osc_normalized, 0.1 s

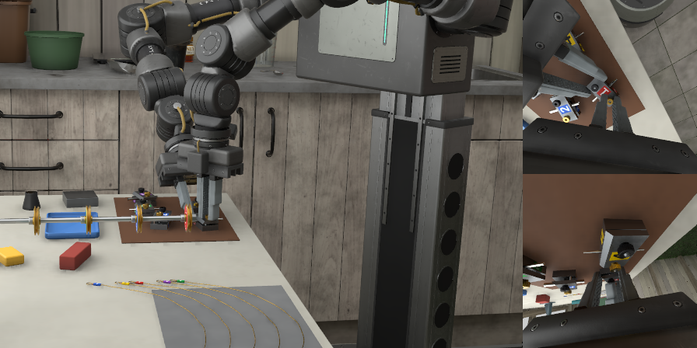R 573 33 20, 23 68 -70, -94 33 0, 30. L 588 75 34, 0 0 -100, -22 98 0, 11. Base. Camera 1544 1212 443, -67 -71 -22, -73 68 4

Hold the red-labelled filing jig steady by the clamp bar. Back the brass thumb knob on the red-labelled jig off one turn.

[0.000, 0.000, 0.000, 0.000, 0.000, 0.000, 1.00, 0.001, -0.003, 0.006, -0.001, 0.002, 0.026, 1.00, 0.000, 0.000, 0.000]
